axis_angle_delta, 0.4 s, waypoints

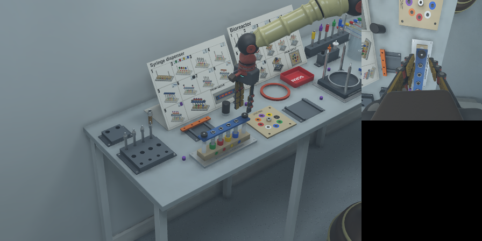R 368 675 178, 1 -1 -100, -98 -19 0, 38. Base. Camera -1009 1917 1460, 67 -45 -59, -57 -82 -1

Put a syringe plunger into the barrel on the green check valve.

position: 0.0 0.1 0.0; rotation: -0.87 -0.46 0.17 0.1
base: -0.3 3.7 0.0
